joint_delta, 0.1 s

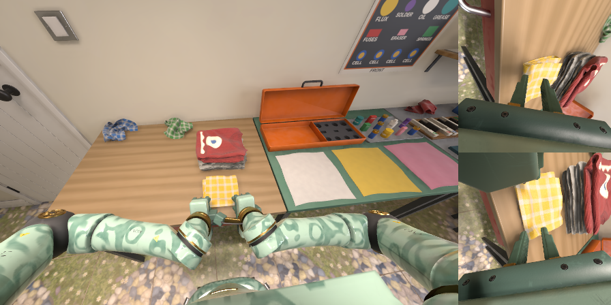R joints 36 33 -81 130 24 -105 25, 374 -65 830, 68 16 -71, 72 -1 69, 24. L joints 57 24 -101 126 36 -114 48, 381 32 832, 69 -14 -71, 72 1 70, 24. Torso joints 315. Base. Head -8 48. Camera 153 -11 1349, 66 -9 -74, -14 -99 0

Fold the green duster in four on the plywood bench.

R511508529540596451505500 L511518530544577477501500 B500500500
